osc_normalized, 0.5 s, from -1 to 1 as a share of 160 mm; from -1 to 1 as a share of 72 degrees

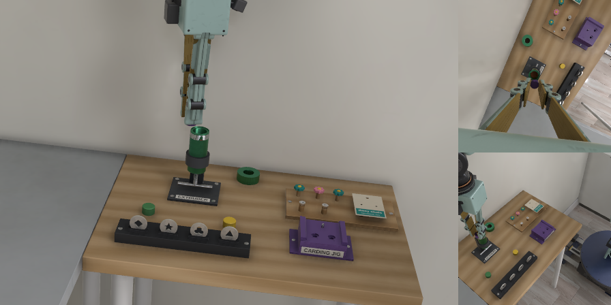R 749 -449 190, 0 0 -100, -32 95 0, 23. Camera 642 822 734, 2 -90 -44, -99 -7 10

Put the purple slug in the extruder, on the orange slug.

[-0.092, -0.055, -0.136, 0.000, 0.000, 0.000, 0.75]
